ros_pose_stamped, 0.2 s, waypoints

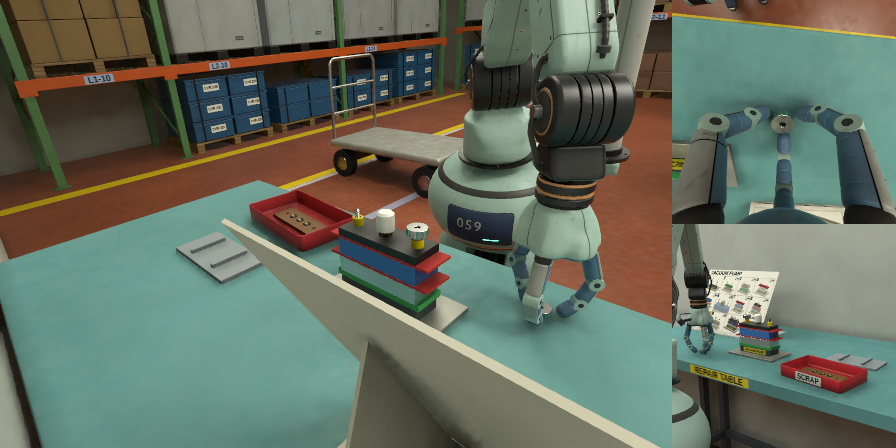R 398 178 17, 0 -1 -100, 63 78 -1, 35, tips 0 -27 146, 22 13 146, -21 12 146. Base. Camera 898 211 357, -74 -52 -42, -55 83 -7
pose: {position: {x: 0.3984, y: 0.1784, z: 0.0174}, orientation: {x: 0.331, y: 0.943, z: -0.004, w: 0.001}}
gripper: {position: 0.0352}
thumb: {thumb_x: 0.0000, thumb_y: -0.0271, thumb_z: 0.1460}
index: {index_x: 0.0215, index_y: 0.0126, index_z: 0.1457}
middle: {middle_x: -0.0215, middle_y: 0.0125, middle_z: 0.1455}
base: {forward: 0.0000, left: 0.0000, turn_left: 0.000}

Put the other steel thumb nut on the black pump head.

pose: {position: {x: 0.3981, y: 0.1781, z: 0.0173}, orientation: {x: 0.331, y: 0.943, z: -0.004, w: 0.001}}
gripper: {position: 0.0395}
thumb: {thumb_x: 0.0000, thumb_y: -0.0280, thumb_z: 0.1466}
index: {index_x: 0.0244, index_y: 0.0144, index_z: 0.1464}
middle: {middle_x: -0.0245, middle_y: 0.0135, middle_z: 0.1463}
base: {forward: 0.0000, left: 0.0001, turn_left: 0.000}
